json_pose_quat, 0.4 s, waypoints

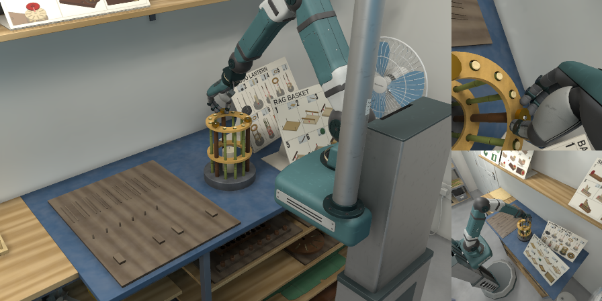R 627 -54 1093, 5 -32 -95, 94 34 -6, 21, tips 16 31 123, 20 71 125, 4 64 125. Base. Camera -542 906 1764, 67 -56 -48, -65 -76 -2
{"arm": {"position": [0.627, -0.054, 1.093], "rotation": [0.115, 0.563, 0.810, -0.118], "gripper": 0.021, "thumb": [0.016, 0.031, 0.123], "index": [0.020, 0.071, 0.125], "middle": [0.004, 0.064, 0.125]}, "base": [0.000, 0.000, 0.000]}

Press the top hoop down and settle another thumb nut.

{"arm": {"position": [0.628, -0.051, 1.090], "rotation": [0.056, 0.659, 0.747, -0.063], "gripper": 0.004, "thumb": [0.018, 0.062, 0.109], "index": [0.021, 0.058, 0.121], "middle": [0.005, 0.049, 0.119]}}
